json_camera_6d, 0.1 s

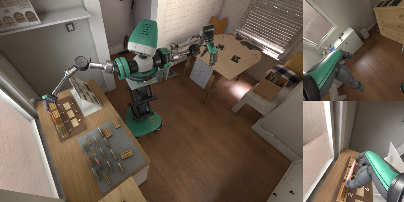R -859 37 1177, -43 68 60, -54 -72 44, 49, tips 15 3 124, 15 90 125, 6 44 66, -10 41 60, -21 40 54. L 433 -322 1140, -6 61 79, -45 -72 52, 96, tips 15 12 123, 21 -106 124, 4 -106 125, -13 -107 122, -28 -104 102. Base. Camera 1268, 6 -61 -79
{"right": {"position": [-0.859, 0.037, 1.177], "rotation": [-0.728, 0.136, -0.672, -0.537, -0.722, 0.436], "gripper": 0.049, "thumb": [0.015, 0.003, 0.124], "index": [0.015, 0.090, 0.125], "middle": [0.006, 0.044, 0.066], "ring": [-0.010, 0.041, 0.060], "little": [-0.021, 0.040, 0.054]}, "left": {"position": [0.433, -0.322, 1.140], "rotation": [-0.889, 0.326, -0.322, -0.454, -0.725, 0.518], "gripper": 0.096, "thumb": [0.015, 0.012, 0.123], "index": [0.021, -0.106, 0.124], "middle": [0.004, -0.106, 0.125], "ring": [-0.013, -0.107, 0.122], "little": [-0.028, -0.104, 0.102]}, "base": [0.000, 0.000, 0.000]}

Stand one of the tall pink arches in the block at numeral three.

{"right": {"position": [-0.888, 0.014, 1.208], "rotation": [-0.694, 0.156, -0.703, -0.570, -0.716, 0.403], "gripper": 0.034, "thumb": [0.015, 0.009, 0.124], "index": [0.015, 0.085, 0.126], "middle": [0.006, 0.044, 0.066], "ring": [-0.010, 0.041, 0.060], "little": [-0.021, 0.040, 0.054]}, "left": {"position": [0.433, -0.323, 1.140], "rotation": [-0.889, 0.326, -0.322, -0.454, -0.724, 0.519], "gripper": 0.096, "thumb": [0.015, 0.012, 0.123], "index": [0.021, -0.106, 0.124], "middle": [0.004, -0.106, 0.125], "ring": [-0.013, -0.107, 0.122], "little": [-0.028, -0.104, 0.102]}, "base": [0.000, 0.000, 0.000]}
